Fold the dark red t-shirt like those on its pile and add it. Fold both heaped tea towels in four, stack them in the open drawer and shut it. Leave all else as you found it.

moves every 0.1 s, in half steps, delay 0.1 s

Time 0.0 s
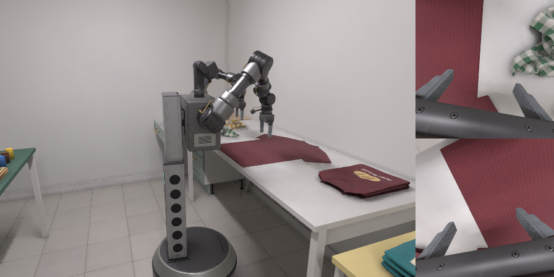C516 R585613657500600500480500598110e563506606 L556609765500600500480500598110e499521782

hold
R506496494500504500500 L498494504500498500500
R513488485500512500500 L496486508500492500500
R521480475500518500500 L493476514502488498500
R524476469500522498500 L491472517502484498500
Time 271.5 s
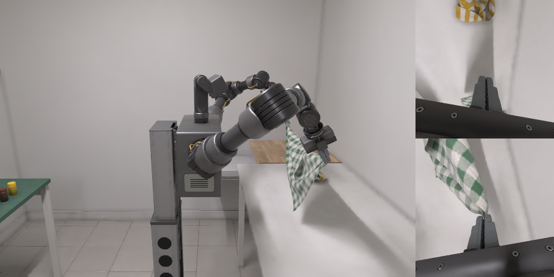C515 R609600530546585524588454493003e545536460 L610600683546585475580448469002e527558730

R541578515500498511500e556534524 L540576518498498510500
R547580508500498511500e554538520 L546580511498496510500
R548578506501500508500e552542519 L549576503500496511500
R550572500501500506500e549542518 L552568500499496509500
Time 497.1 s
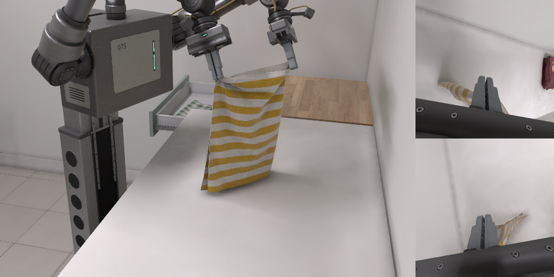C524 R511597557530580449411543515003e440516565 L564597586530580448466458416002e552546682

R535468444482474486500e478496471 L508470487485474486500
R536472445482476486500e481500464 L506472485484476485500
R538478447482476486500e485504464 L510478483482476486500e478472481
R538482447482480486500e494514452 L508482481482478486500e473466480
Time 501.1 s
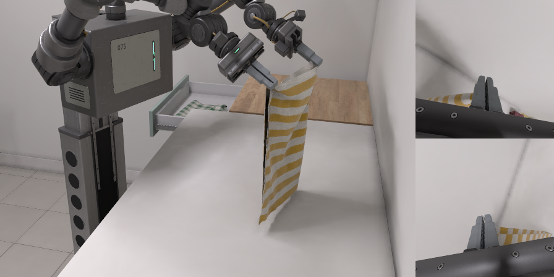C524 R542590520571547447431563464003e441532534 L578590568571547447485437424002e545543662

hold
R494514505 L494512505
R487526510 L487526510
R481532514 L481530514
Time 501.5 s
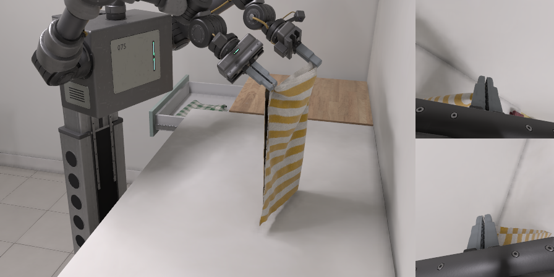C524 R541593521571547447431563463003e441533534 L577593569571547447485437424002e545544662

R476524515 L478526517e497494500
R468520521502500503500 L470520523502500503500e486478501
R462516526504500505500 L462516526504500505500e477468502
R459514528505500506500 L457514530505500506500e476470505
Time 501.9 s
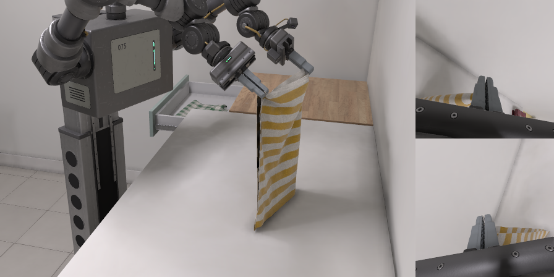C524 R536597524570548448430562464003e441532534 L572597572570548447485438423002e545543662

R457512530503500508500 L458514531505500506500e474468505
R457512532503500508500 L458512534506500508500e469462506
R455512534505500506500 L455512534506498508500e471466504
R454512535506500508500 L454512535506498508500e475474504
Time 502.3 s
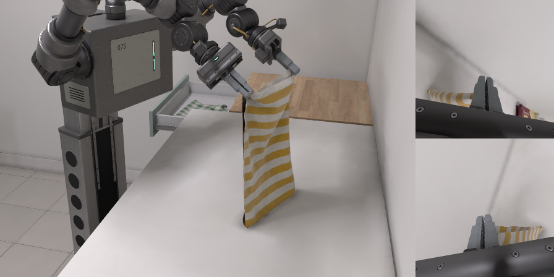C524 R527600531568553450428560466003e438529537 L563600580568553449488440421002e538534663

R452514533507500510500 L452514533506500508500e474472505
R452520533507500510500 L452520533507500510500e468466504
R454528532508500511500 L455528534508500511500e474474502
R455536534508500514500 L455536534511500514500
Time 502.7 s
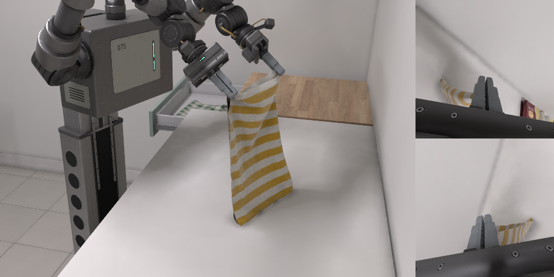C524 R517604538565560452424557469003e436526539 L553604586564560452492443418002e533529664

R457540532509500516500 L457538532511500514500
R457542532511500514500 L457542532512500516500
R457544532512500516500 L457544532512500516500
R456544531512500516500e504498505 L456544531513500518500
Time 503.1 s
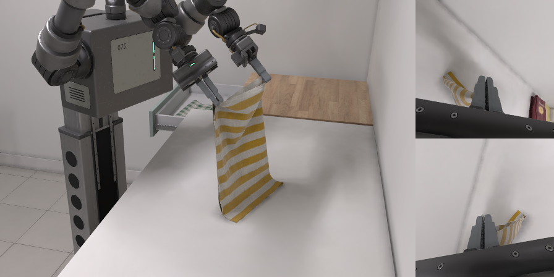C524 R509612544558569457419551473003e436526539 L545612593558569457497449414002e532529664

R456544531513500518500e504500505 L456546531513500518500
R457546530513500518500 L458546531513500518500
R458548531513500520500 L458548531514500519500
R460548530513500520500 L460546530514500519500e504508492
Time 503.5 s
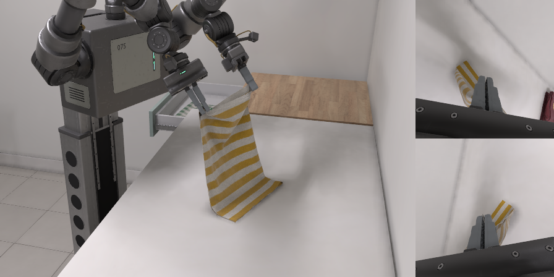C524 R500621551549579464413544477003e438526540 L536621599549579463502457410002e533530662

R460548530516500521500 L460548530514500519500
R460548527514500519500 L462548529514500519500
R462546526514500519500 L462548526514500519500
R465546526514500519500 L465546524514498519500
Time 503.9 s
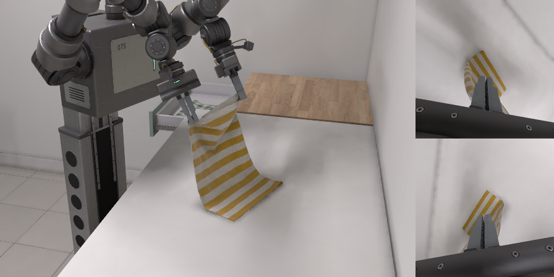C524 R492631556538588472408534480003e441530537 L529630605538588471507466406002e535533660

R466544525514500519500 L466544525514500519500e523532490
R467544522513500520500 L466544525514500519500
R470544523512500519500e517522490 L468544524514500519500
R473542520513500518500e519524488 L471542522513500518500
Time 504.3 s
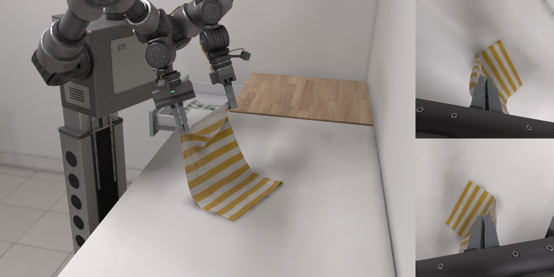C524 R486639561526594480404523483003e444534535 L522639609526594480511477403002e540539658

R473542518512500516500 L474542519512500516500
R478540514512500516500 L479540516511500514500
R482540513511500514500 L484540512511500514500
R487538510510500513500 L487538510510500513500
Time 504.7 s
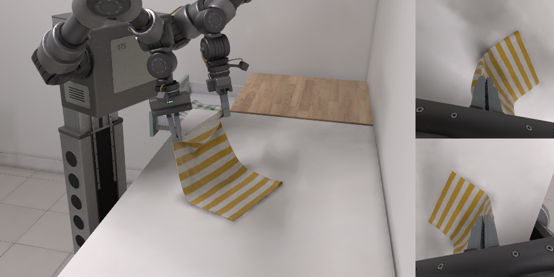C524 R482648564516598488402515485003e448540531 L518648613516598488513486402002e544545655

R489536508508500511500 L489534508508500511500
R494522505 L494522505505500506500
R496508501
L498500501
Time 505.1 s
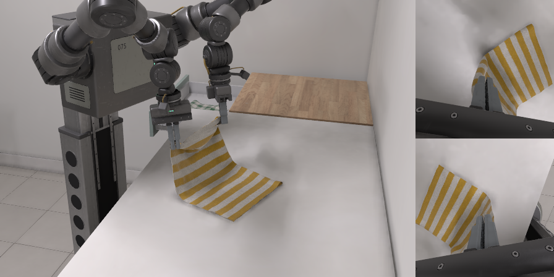C524 R481653565512599492402510485003e450545529 L517652614511599492514490401002e546550654

hold
hold
hold
hold
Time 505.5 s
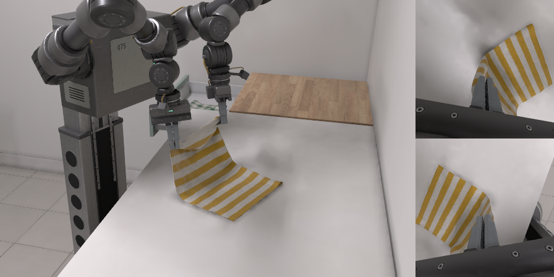C524 R480652565512599492402510485003e450545529 L516652614511599491514490401002e546550654

R501498502 L501500502
hold
hold
hold
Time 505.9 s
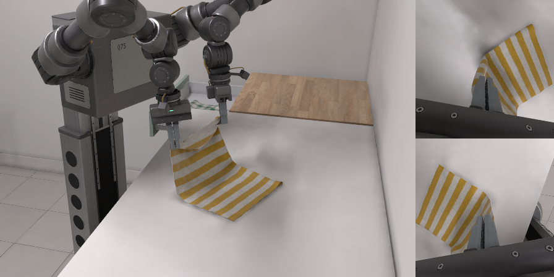C524 R480652566512599492402510485003e450545529 L516652614511599492514490401002e546550654

hold
R498514501501500504500 L500512503502500503500
R500524503503500508500 L501524504505500506500
R504522499505500506500 L506522501505500506500
R514510492 L514510492
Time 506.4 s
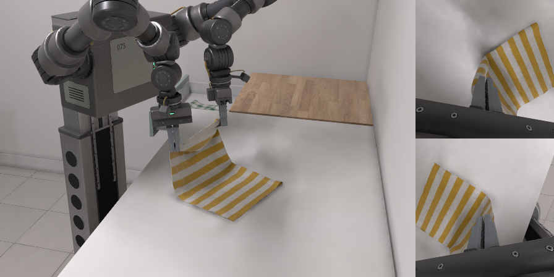C524 R481656566508599494401507485003e452548528 L517656614508599494514493401002e548553654

R524502482501500502500 L524500482501500502500
R534498475e495504494 L534498475
R542498469501500502500e497506492 L543500470501500502500
R546500465501500502500e500508493 L546502468501500502500
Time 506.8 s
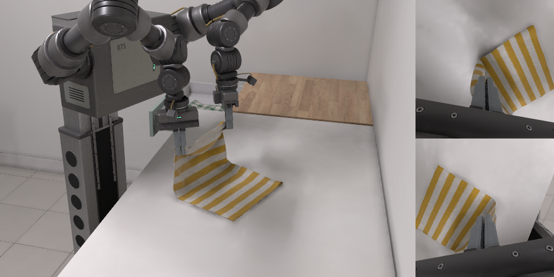C524 R487656561507600495401507485003e451549527 L523656610507600494514493401002e550555656

R545506466 L544506469
R540512470501500502500 L540512470501500502500
R537518472501500502500 L537518472
R537524472501500502500 L538524474501500502500e502520486
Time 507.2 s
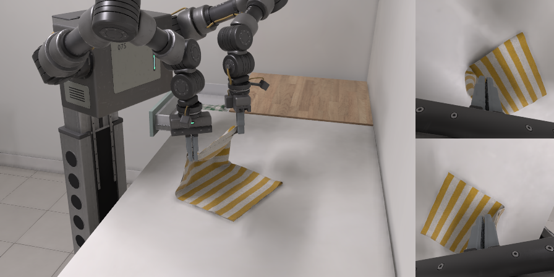C524 R495658555506600496401506485003e452553525 L531658604506600495514495401002e551558655

R537530472501500502500 L538528474501500502500
R536530475501500502500 L538530474502500503500
R535528476502500503500 L535528474
R532526476 L532526476504500502500
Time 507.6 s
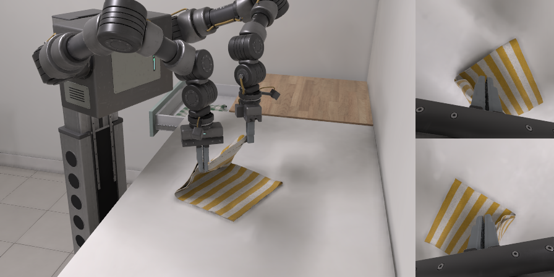C524 R502664550504600497401504485003e456559524 L539664598504600497514496401002e552563652

R530524477502500503500 L530524480
R529524478e516538495 L530524480502500503500
R527524480502500503500e516540495 L527524480
R524524482502500503500 L526524481502500503500
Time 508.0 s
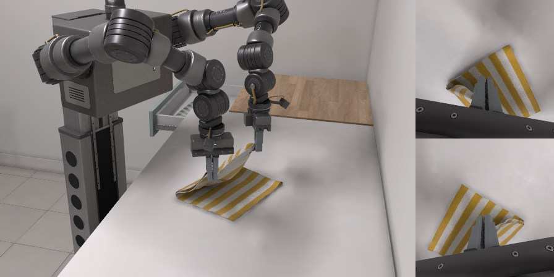C524 R508669546502600499401502485003e459566524 L544669594502600498514498401002e552568648

R522522483501500504500 L521522484502500503500
R518520487 L518520487
R511512492501500502500 L512512493501500502500
hold
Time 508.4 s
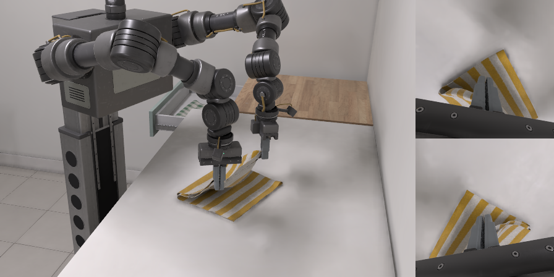C524 R512673543500600500401500485003e462570525 L548673591500600500514500401002e552572645

hold
hold
hold
hold
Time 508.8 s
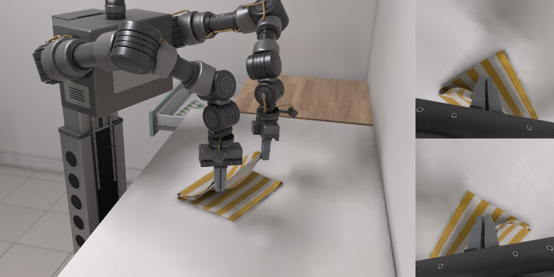C524 R512673543500600500401500485003e462570525 L548673591500600500514500401002e552572645

R498480501 L498482501
R498464501 L498464501
R498452501 L497452502
R496456501 L495456504
R497462500 L498462501
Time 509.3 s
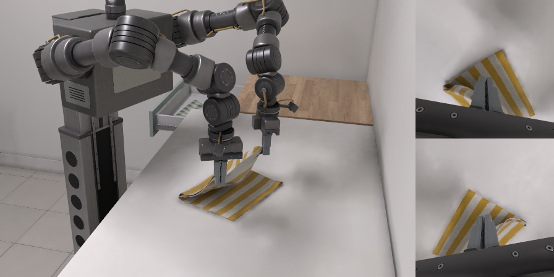C524 R512667543500600500401500485003e460566525 L548667591500600500514500401002e551568646

R498474501 L501472502
R502486499 L503486500
R503500498 L503500498
R511516492 L511516492
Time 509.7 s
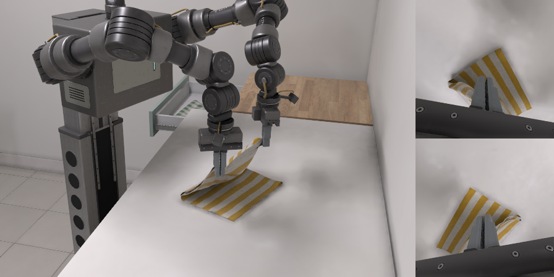C524 R512661543500600500401500485003e459563525 L548661591500600500514500401002e550565648

R518532487 L518530487e497518482
R522542483 L524542485
R522544483 L524546485
R518544487e516546498 L519544486
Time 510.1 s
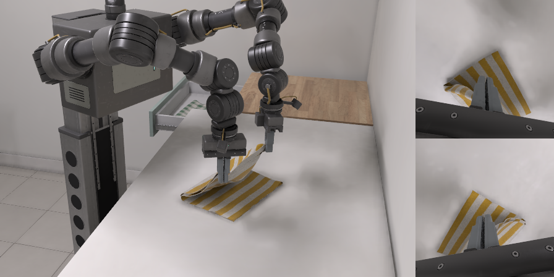C524 R515666541500600500401500485003e461567526 L551666589500600500514500401002e550568645

R514540489 L514540489
R510536490 L512536493
R510534490 L511534494
R510534493 L508534494
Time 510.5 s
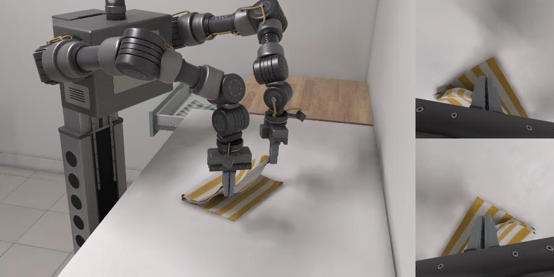C524 R518675538500600501401500485003e465576526 L554675587500600500514500401002e550576641

R508534494 L508532494
R506530495 L506530495e502530493
R505526496 L506526495e505534496
R503514498 L503516498
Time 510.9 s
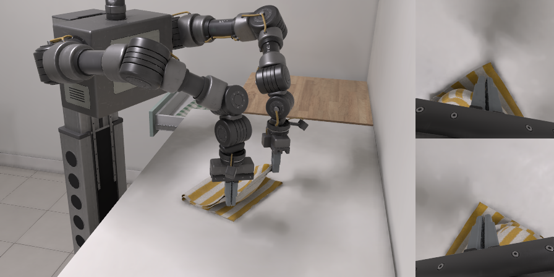C524 R520682537500600501401500485003e467581526 L556682585500600500514500401002e551582639

R500506500 L501506502
hold
hold
hold
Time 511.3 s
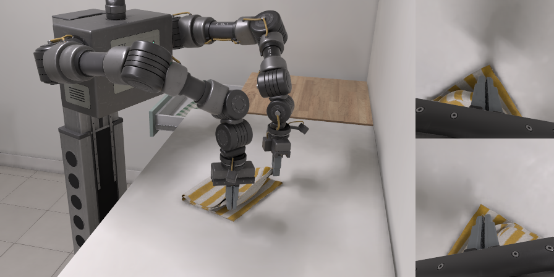C524 R520683537500600500401500485003e467582526 L556683585500600500514500401002e551583640

hold
hold
R502504499 L502504499
R502510499e502514499 L503510498
R503516498e503526498 L503518498
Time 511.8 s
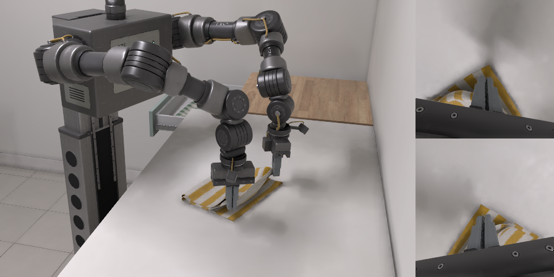C524 R520684537500600500401500485003e467583527 L556684585500600500514500401002e551584639

R505520496e503528498 L506520498
R505520496 L505518496
R504514499500500500515 L503514498500500500516
hold
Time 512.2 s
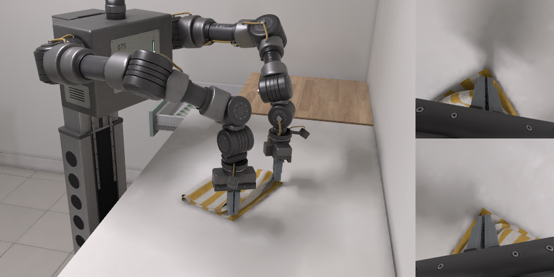C524 R521687536500600501401500485003e468586526 L557687584500600500514500401002e550586638

R500500500499500498537 L501500502500500500538
R500496500 L500496500
R500496500500500500533 L500494500500500500534
R500494500 L499494498
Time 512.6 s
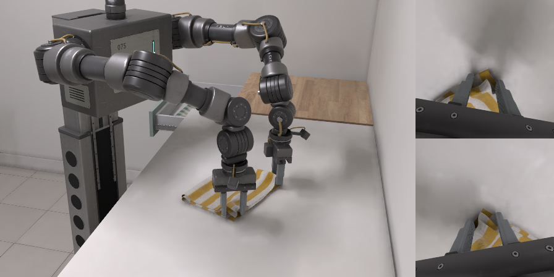C524 R521687536500600500401500486054e468587526 L557687584500600500514500401054e550587638

R500494500500500500530 L500494500500500500530
R500492500 L500494500
R498494501500500500516 L498492501500500500516
R498494501 L498494501
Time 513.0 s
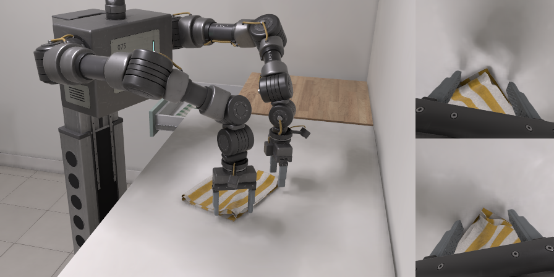C524 R521686536500600500401500485092e468586526 L557686584500600500514500401091e550586638

R500494500 L500494500
hold
L500498500
hold
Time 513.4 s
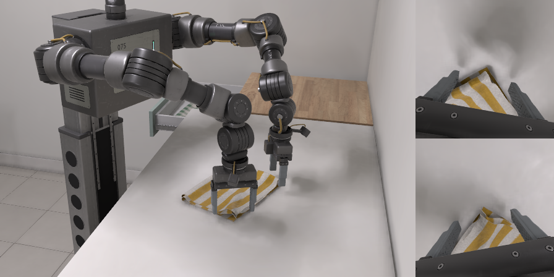C524 R521686536500600500401500485092e468586526 L557686584500600500514500401091e550585638

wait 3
R498500501 L498500501
hold
R498500501
hold
hold
R498506501 L500506500
R500514503 L497514500
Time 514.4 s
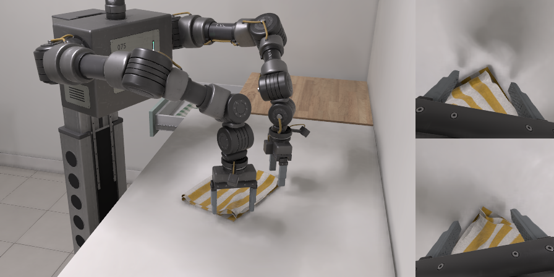C524 R521686536500600500401500485092e467586526 L557686584500600500514500401091e550586638

R498522504 L496522501
R501524504 L494524499
R501522504 L497524500
R501518504 L497518500
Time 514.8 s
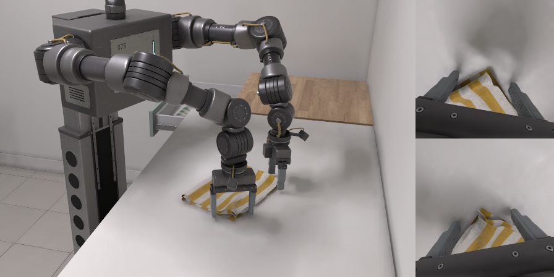C524 R521690537500600500401500485092e468589527 L556690584500600500514500401091e550589638

L497510500
R500504500
hold
R500504500500500500491 L500502500500500500491
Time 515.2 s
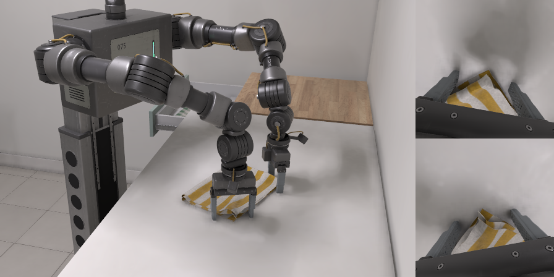C524 R521691537500600500401500485092e469590527 L556691584500600500514500401091e550590637

hold
L500502500
hold
hold
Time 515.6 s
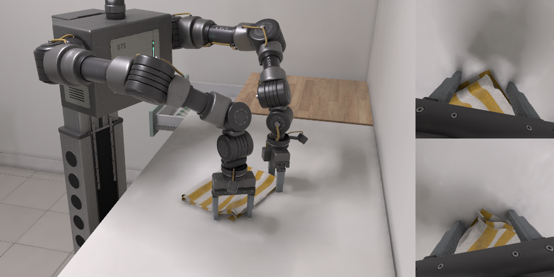C524 R521691537500600500401500485083e469590527 L556691584500600500514500401082e550590637

hold
R499504498500500500490 L500502500500500500491
hold
hold
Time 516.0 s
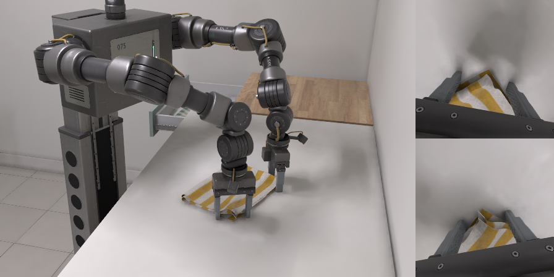C524 R521691537500600500401500485073e469590527 L556691584500600500514500401082e550590637

hold
hold
hold
R498504501500500500490 L500502500500500500490
hold
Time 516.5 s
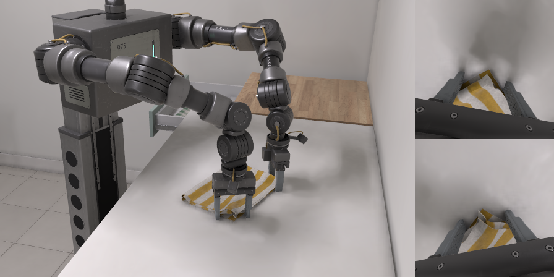C524 R521691537500600500401500485070e469590527 L556691585500600500514500401063e550590637

hold
hold
R500502500500500500492 L499502498500500500492
hold
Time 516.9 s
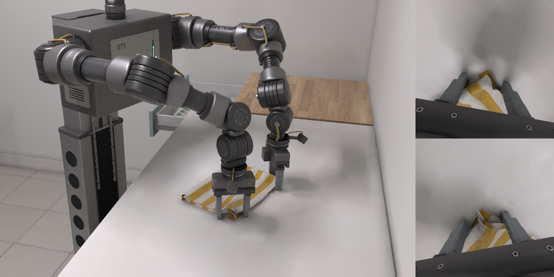C524 R521691537500600500401500485055e469590527 L556691585500600500514500401055e550590637

hold
hold
R499502498500500500490 L500502500500500500490
hold
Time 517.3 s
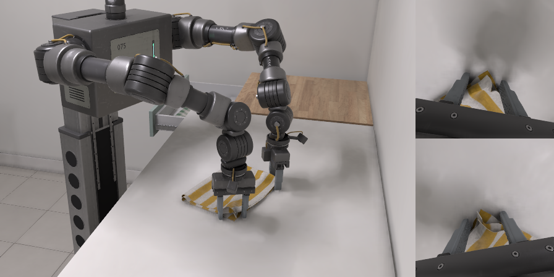C524 R521691537500600500401500485045e468590527 L556691584500600500514500401045e550590637

hold
hold
R500502500500500500492 L500502500500500500492
hold
hold
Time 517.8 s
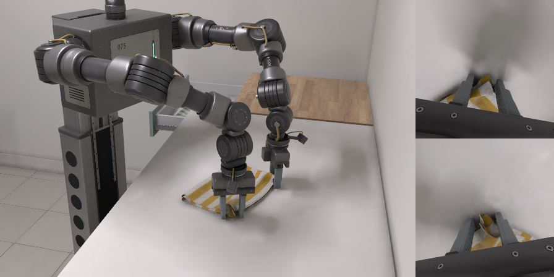C524 R521691537500600500401500485037e468590527 L556691584500600500514500401037e550590637

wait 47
R500502500500500500490 L500502500500500500490
hold
hold
L500502500
hold
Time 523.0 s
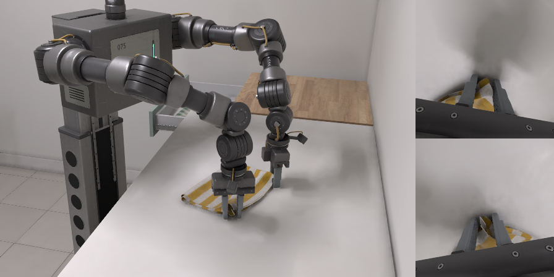C524 R521691537500600500401500485027e468590527 L556691584500600500514500401027e550590637

hold
R502502499500500500490 L500502500500500500490
hold
hold
L500502500
